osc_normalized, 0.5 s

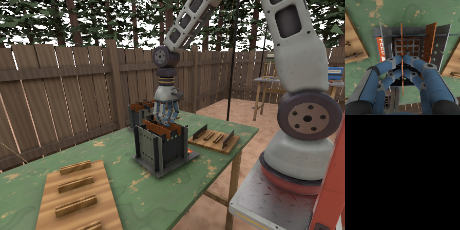R 719 77 163, 1 4 -100, 13 99 4, 0, tips 19 -8 146, 18 8 147, -18 8 147, -18 -8 146. Camera 274 558 414, 62 -72 -32, -76 -65 -2

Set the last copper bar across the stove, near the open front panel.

[0.000, 0.000, 0.006, 0.000, 0.000, 0.000, 0.66, 0.000, -0.071, 0.007, 0.000, 0.079, 0.000, 0.000, 0.079, 0.001, 0.000, -0.071, 0.000]
